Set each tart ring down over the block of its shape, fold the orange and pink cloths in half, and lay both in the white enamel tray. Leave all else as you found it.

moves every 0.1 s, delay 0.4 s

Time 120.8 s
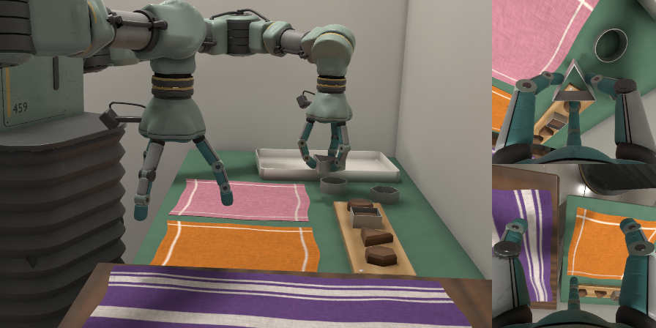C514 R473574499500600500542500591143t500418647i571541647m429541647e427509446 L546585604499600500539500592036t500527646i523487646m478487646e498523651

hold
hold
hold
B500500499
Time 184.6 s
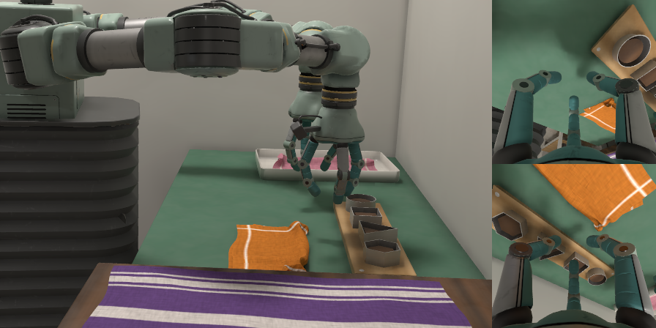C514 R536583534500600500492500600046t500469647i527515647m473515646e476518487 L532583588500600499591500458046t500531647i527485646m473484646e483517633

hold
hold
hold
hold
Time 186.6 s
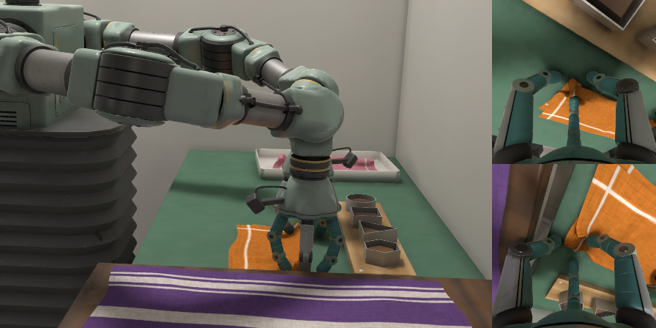C514 R523603503500600500508500600046t500469647i526515646m473515646e463529469 L528603556500600500583500444045t500531647i527485646m474485646e487530612

Lm499499502
Rt500509500i495497501m507496500 Lt500491500i493504500m505503501
R499502502t500512500i491495501m510494500 L499502500t500488500i490506500m509505501
R500503503t500513500m510494500 L499503500t500488500i490506501m510505501
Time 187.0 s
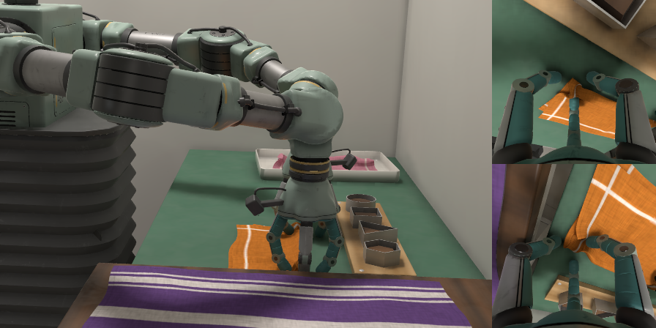C514 R523603503500600500508500600046t500469647i526515646m473515646e463529469 L528603556500600500582500443045t500531647i527485646m474485646e487530612

R500504503t500503500i499500500m505497500 L500505499t500494500i491505500m499499500
R501505503t500505498i494497498m505497498 L501506500t500495500i495503500
R501505503t500508497i489495496m509495496 L502506499t500498499i497502498m505504498
R501505504t500510496i486494496m511494495 L500506498t500495498i495504497m510507498
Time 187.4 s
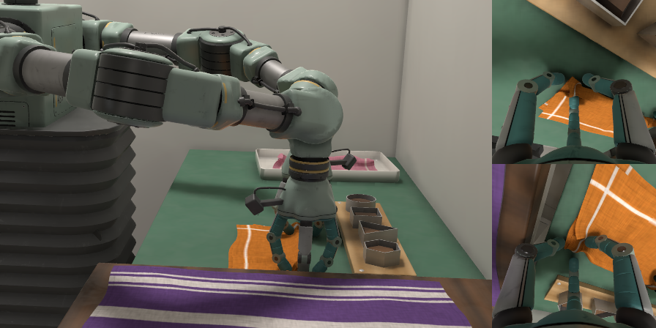C514 R523603503500600500508500600030t500479647i522512647m481511647e463529469 L527603555499600499582500443029t500520647i519489647m478487647e486530611

Rm508496496 Lt500493496i491506495m514510496
Ri493497498 Li491505495m512511496
Rt500504499
Lt500497499
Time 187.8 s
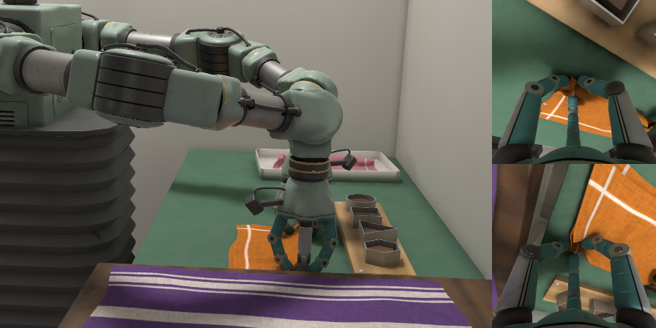C514 R523603504500600500508500600014t500486645i515508644m489506643e464530470 L527603554499600500582500443022t500515646i514492646m480485646e486531610

Rt500504499
Rm503498499
Rt500505499 Lt500497499
Rt500506498i495497498m505497498 L499502500t500496498i492506496m505503498
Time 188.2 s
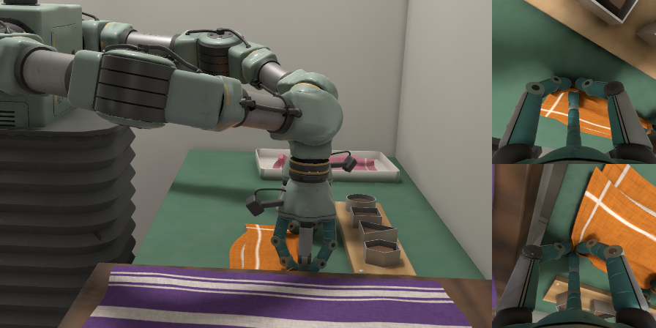C514 R523603504500600499508501600008t500487644i511506643m492505642e464530470 L528604554500600500582500443008t500511643i511492644m490493642e486531610

R499500503500500500500t500509497i492496496m507496496 L499501501t500494497i489508494m507505496
R499498503t500509496i491495495m508495495 L498499502t500493497m508505496
R499497503t500509496 L498497502
R499495503t500509496i491495496m508495496 L498495501
Lt500493497i489508494
Ri491495495
R498497502t500509496i490495495m509494495 L498497501t500492497m507504497
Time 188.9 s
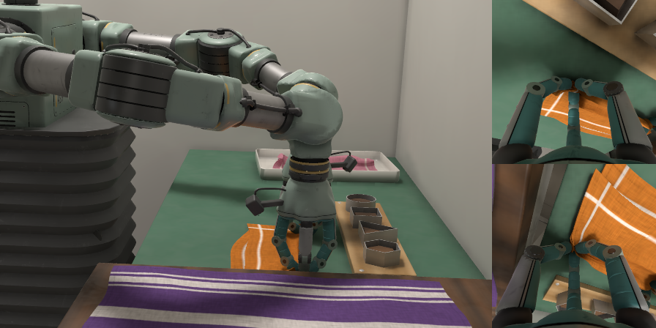C514 R524603504500600499508501600005t500489644i510505643m493505642e464529470 L528604555500600500582500443005t500510643i509493644m491494642e486531610

Lm507504497
Rt500510495 Li490507494
R499498501m510494494 Lt500491496m508505496
Ri489494494 Li489508493
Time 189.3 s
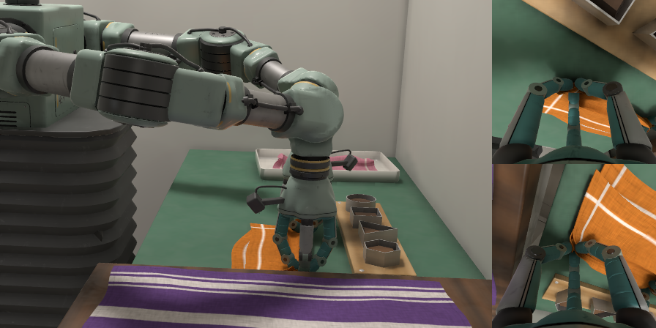C514 R524603504500600499508501600005t500489645i510505643m492505643e464529470 L528603554500600500582500443003t500510644i507494644m492495642e486530611

R497491501m510493494 L496491502
R494478501 L493478502t500490495m509505495
R490460501 L489460502
R486443502t500510495 L485442502
R483431502 L483431502
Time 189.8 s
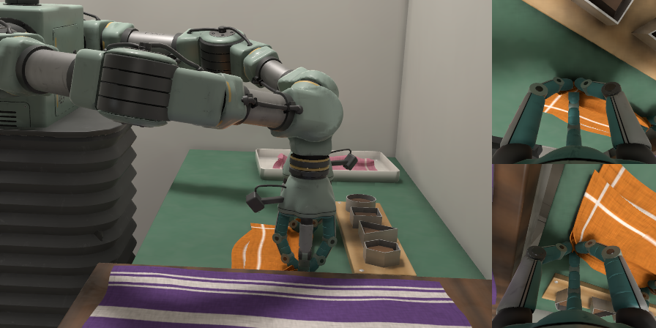C514 R523602505500600499508501600005t500490645i510505644m492505643e464528470 L528602554500600500582500443003t500510645i507494644m492495642e486530611

R482426502 L481426502
R488426501500498500500 L485427502499498500500
R500429500500495499500 L491429501499495500500
R520443498501489498500 L501443498497488499500
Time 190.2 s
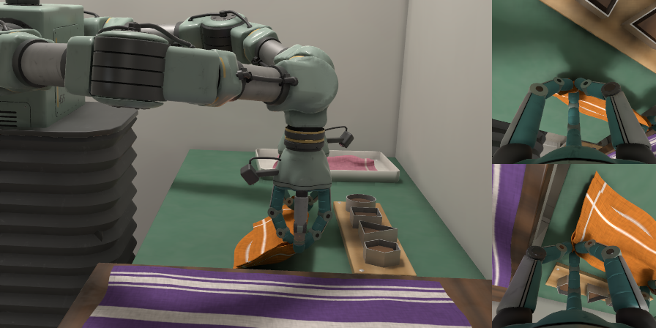C514 R520586505500600499508501600005t500490645i510505644m492505643e460520467 L524586555500600500582500443002t500510645i507494644m492495642e487518615

R543464496502481495500 L509465494495481498500
R555485495503473493500 L508485490492473498500
R556495496503466490500 L500496486490466498500
R547499498502465489500 L491499484489466498500
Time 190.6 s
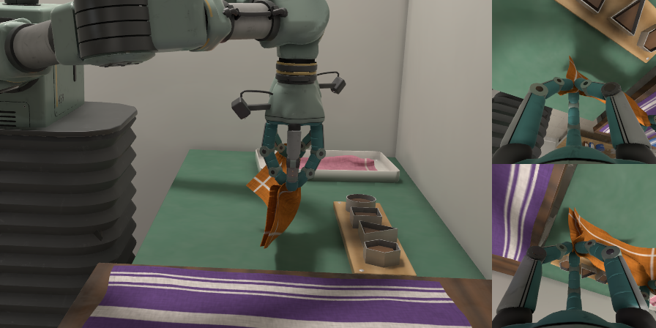C514 R519563505502600500503500600005t500490645i510505644m492505643e458507468 L521563555501600499585498447002t500510645i507494644m492495642e484503616

R535498501501470490500 L487498485490470498500
R521498501500479492500 L489497489493479499500
R510498502500488495500m511494494
L497499499498495500500
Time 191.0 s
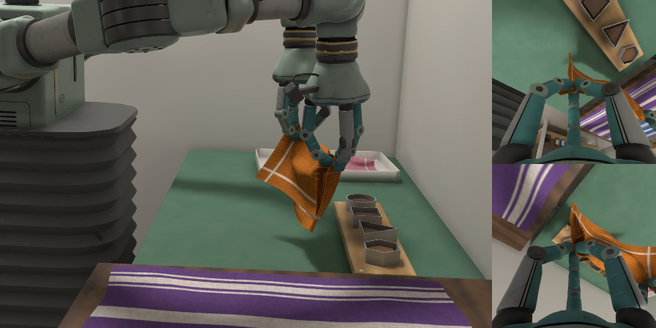C514 R538559503510599505469498595005t500490645i510505644m492505643e465506476 L522559550505599490598493480002t500509645i507494644m492495642e484503618

hold
R499499501t500510495
hold
hold
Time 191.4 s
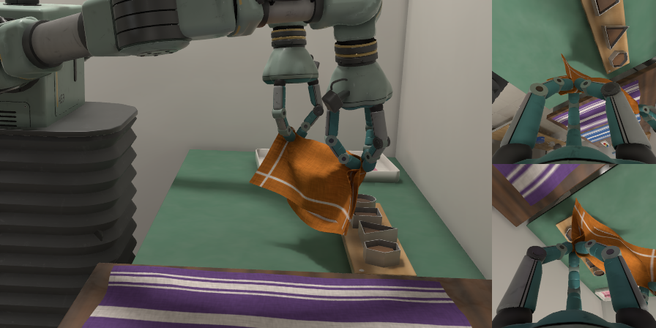C514 R544559503515599508451501587005t500490645i510505644m492505644e467507478 L520559546508598485600492499002t500509645i507494644m492495642e485504620

hold
L498499501
hold
R498498501
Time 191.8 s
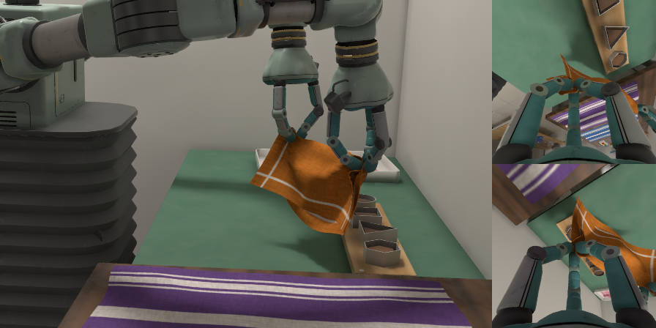C514 R544559503515598508451501587005t500490645i510506644m493505644e467508478 L520559547508598484600492499002t500509645i507494644m492495642e485504620

hold
hold
hold
B500504503
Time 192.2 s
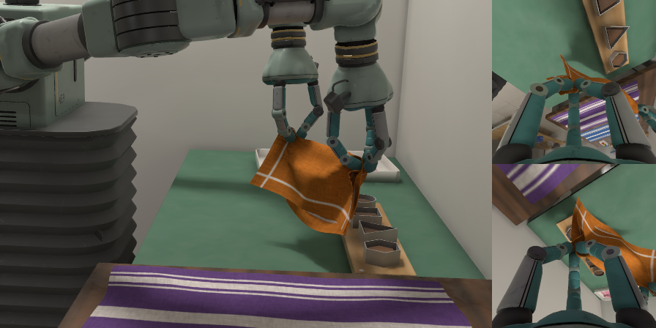C514 R544559503515598508451501587005t500490645i510506644m493505644e467508478 L520559547508598484600492499002t500509645i507494644m492495642e485504620

B501516512
B501532524
R499497508 B501545534
B500552539
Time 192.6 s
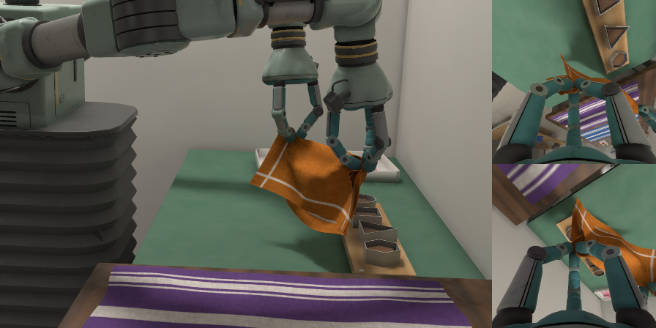C514 R544559503515598508451500587005t500490645i510506644m493505644e467507478 L520559547508598484600492500002t500509645i507494644m492495642e485504621

B501551538
B501542532
B501527521
B500511510
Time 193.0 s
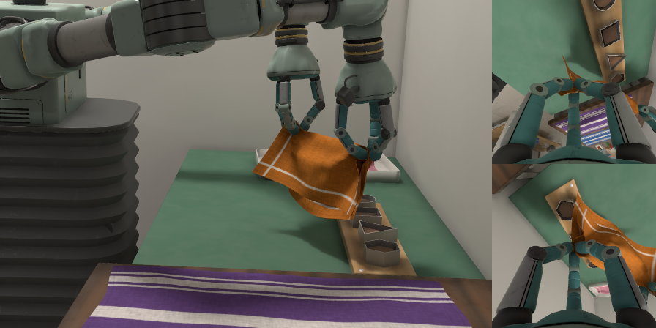C514 R551559535514599509443501582004t500490645i510506644m493505644e477507503 L524559577509598485599492508002t500509645i507494644m493495642e482504647

B500502512
B501503527
B502507545
B503511559
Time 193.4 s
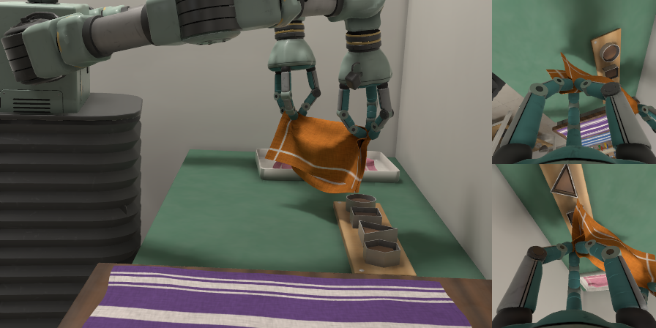C514 R555559560514599509438501579004t500490645i510506644m493505644e483508521 L524559599511598485599492515002t500509645i507494644m493496642e479504664

B504513567
Li489508493 B504514569
B503513565
B502510557
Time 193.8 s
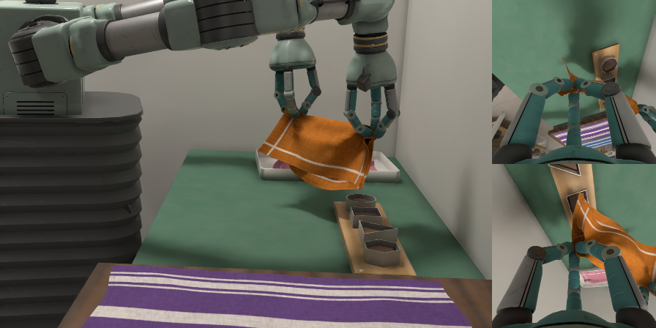C514 R561559579513598512430500571004t500490645i510506644m493505644e494507536 L526559615512598487596492526002t500509645i507494644m493496642e473504678

B502507544
B501505528
hold
Rt500510495
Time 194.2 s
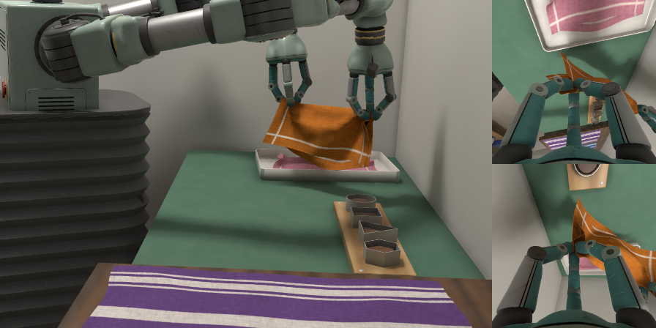C514 R565559619510599514417501556004t500490645i510506644m493504644e507507562 L524559648514598489589492544002t500509645i507494644m493496642e460504698

hold
hold
Ri488493493
Rm511494493
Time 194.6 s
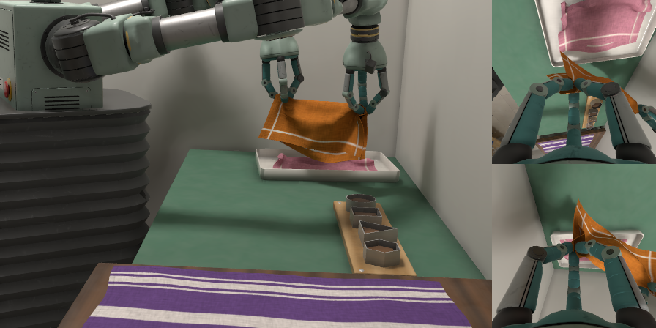C514 R564559629510599514415501552004t500490645i510506644m493504644e510507569 L522559656515598490587492548002t500509645i507494644m493496642e456504703

hold
hold
hold
hold
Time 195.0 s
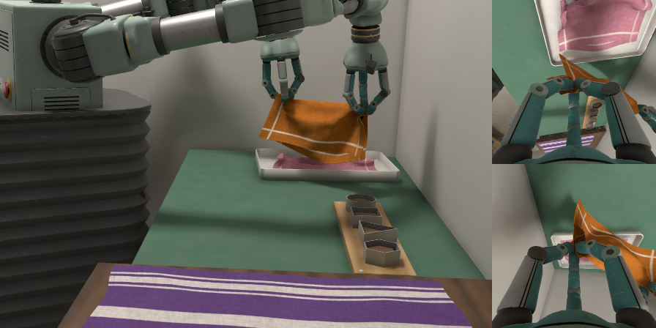C514 R564559629510598514415501552004t500490645i510506644m493504644e510507569 L522559655515598490587492548002t500509645i507494644m493496642e456504703

hold
hold
hold
hold
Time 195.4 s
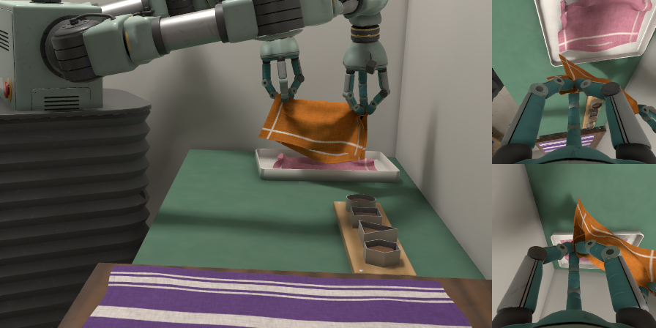C514 R564559629510598514415501552004t500490645i510506644m493504644e510508569 L522559655515598490587492548002t500509645i507494644m493496642e456504703

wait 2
R503499505501493498500 L498499495500493498500
R509499510502486495500 L499499488499486496500
R517499517503477492500 L501499479499476494500
R521500522504470489500 L503500473498469492500
R521510526504466488500t500510495m511494494 L506510469497465491500
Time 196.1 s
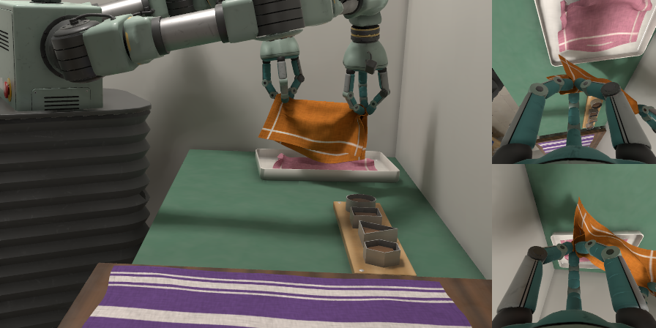C514 R565559629510598515414501551004t500490645i510506644m493504644e510508569 L522559655515598490586491549002t500509645i507494644m493496642e456504703

R519522527504467487500 L508521470496466490500
R512532531505474487500 L507533485496473494500
R506537534506483489500t500510495 L504537504497482498500
R499534538508491491500 L501535523498490503500
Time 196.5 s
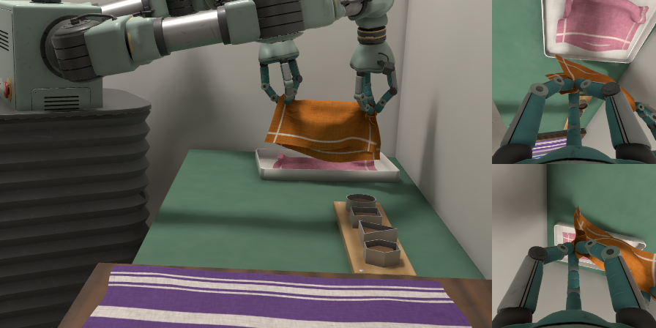C514 R572560635514597522403509522002t500491645i510506644m494502643e511510575 L523560647525597495566486574002t500509645i507494644m493496642e457504699

R496529539508496493500 L498531534499495507500
R494525539508499494500 L497527539499498508500
R494524538508500495500 L496526540500500509500
R494524538508500495500 L496525540500500509500
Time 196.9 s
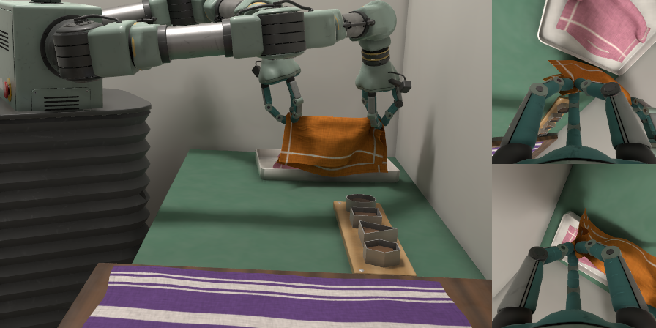C514 R576572647520593532402521499002t500492645i510506644m494502643e512519579 L526572645530595499544487589002t500509645i507495644m493496642e459512697

R494524539509500495500 L496525540500500509500
R495524538509500495500 L497525540500500509500
R494524539508500495500 L497526540500500509500
R494524538508500495500 L497525540500500509500
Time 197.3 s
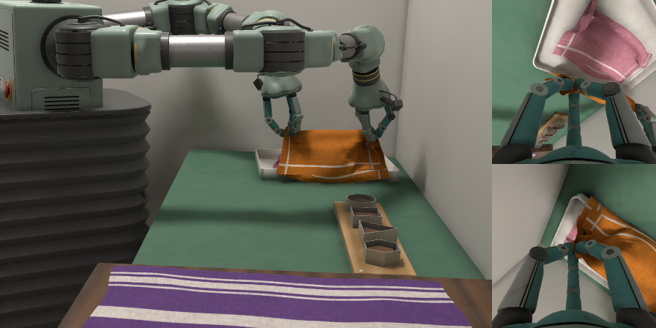C514 R575581660525588540404528500002t500492645i510506644m494502643e513527583 L525582659520598499544492589002t500509645i507495644m493496642e458517703

R494523538508500495500 L496525539500500509500
R495521534507500496500 L496522536501500508500
R495517528506500497500 L496519530501500507500
R496511518504500498500 L497511519
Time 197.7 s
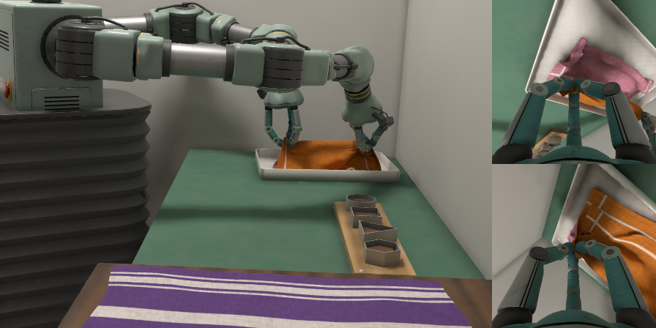C514 R575589673530582548406533503002t500492645i510506644m494502643e512535590 L525591672509600499545497589002t500509645i507495644m493496642e458523706

R497504509
hold
L497499500500500500500
R497498499500500499500
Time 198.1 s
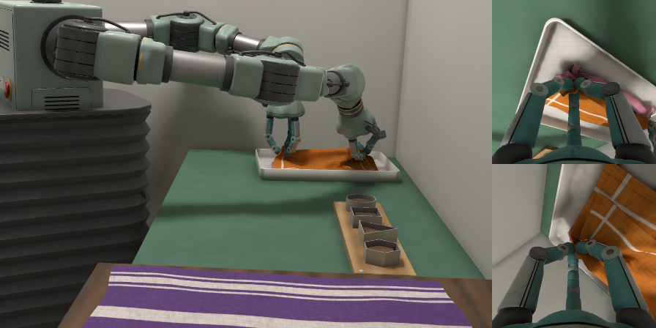C514 R574596684533577554407536505002t500492645i510506644m494502643e511542596 L525598683501600500545500589002t500509645i507495644m492496642e458527706

L498499501
hold
hold
R498498500
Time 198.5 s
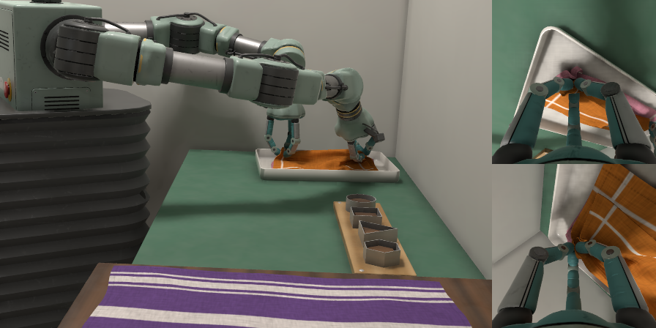C514 R574596685534577554407537505002t500492645i510506644m494502643e511542597 L525598683500600500545500589002t500509645i507495644m492496642e458527706

Rt500506496i491494495m507498496 Lt500494496i492506494m505503497
Rt500490500i505503500m492506502 L498498500t500510501i507497500m492495502
R498497500t500475502i521512502m475516504 L498497500t500527502i524488502m476486504
R498496500t500470502i527515502m470519504 Lt500532502i529484503m471483504
R498491500t500475501i523513502m475515502 L498492500
R498483500m487508500 L498484500
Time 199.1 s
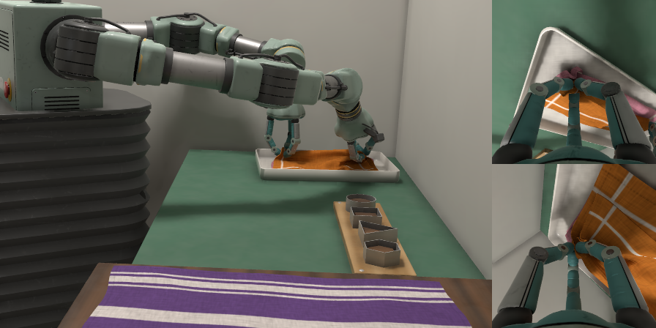C514 R574596685534577554407538505004t500490645i510506644m493502643e511542597 L525598684500600500545500589004t500511645i508495644m491496642e458527706

R497470499499500501500i507504500 L497470500
R496455499498500502500t500498500i503502500 L496455499
R493443499494500503500 L493444498
R490437498490500505500 L489438497
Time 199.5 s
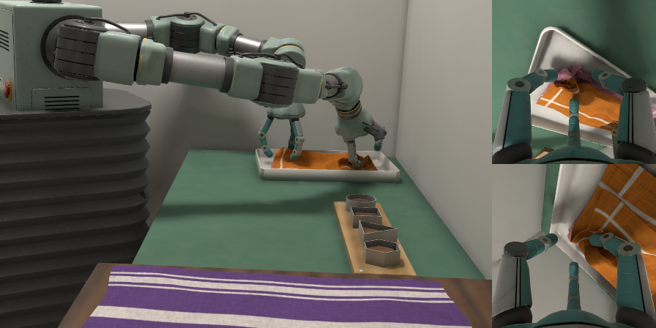C514 R574594685534577554407538505066t500459647i535520647m464521647e511541596 L525596683500600500545500589066t500542647i535480647m464480646e458526706

R486437498486500508500 L486438495
R484438497482500510500 L483440494
R483445497482500510500 L484447493
R485455497484500509500 L486457495
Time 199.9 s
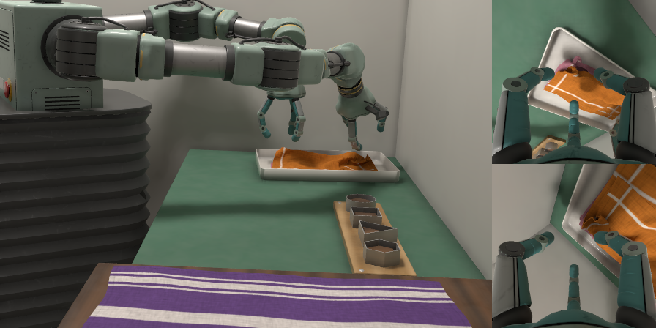C514 R573578684532581550406535504071t500457647i538522646m463522647e511530598 L524580683501600500545499589069t500543647i537479647m463479646e457515708

R488470497489500506500 L490471496
R492483498 L494485498
R494493498498500501500 L496494499
hold
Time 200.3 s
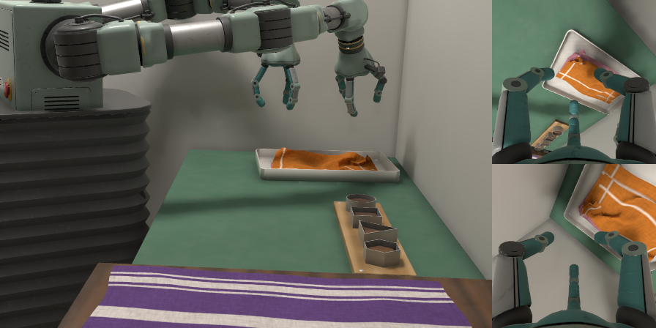C514 R569560683521592533403523498071t500457647i538522647m463522647e506514613 L519562681501600500545500589069t500543647i537479647m463479646e453503709

hold
hold
hold
hold
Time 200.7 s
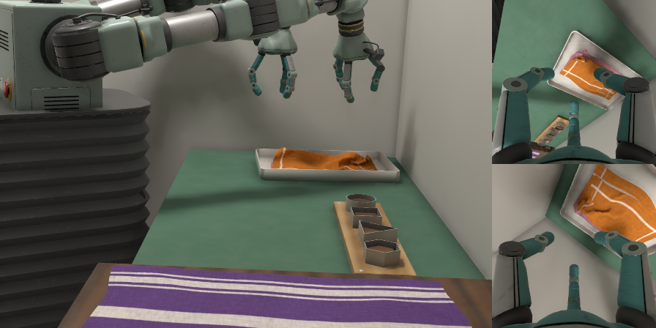C514 R567556683518594529402520497071t500457647i538522647m463522647e502511621 L518558681500600500545500589069t500543647i537479647m463479646e453501709

hold
hold
hold
hold
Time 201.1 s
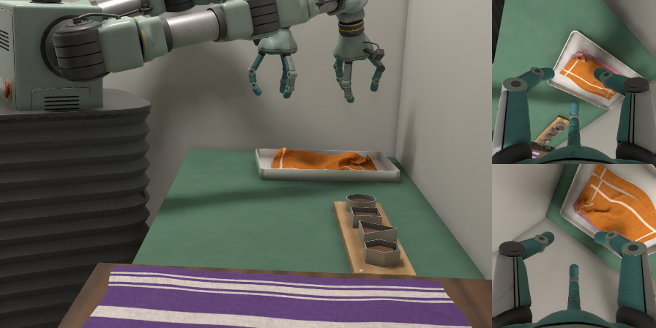C514 R567556683518594529402520497071t500457647i538522647m463522647e502511621 L518558681500600500545500589069t500543647i537479647m463479646e453500709

hold
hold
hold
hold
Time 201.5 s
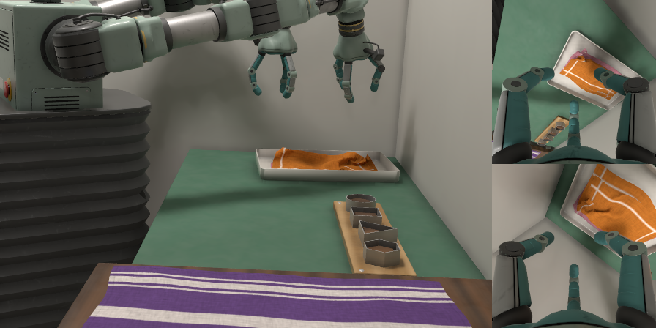C514 R567556683518594529402520497071t500457647i538522647m463522647e502511621 L518558681500600500545500589069t500543647i537479647m463479646e453500709

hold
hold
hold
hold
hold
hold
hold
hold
R496499498
done
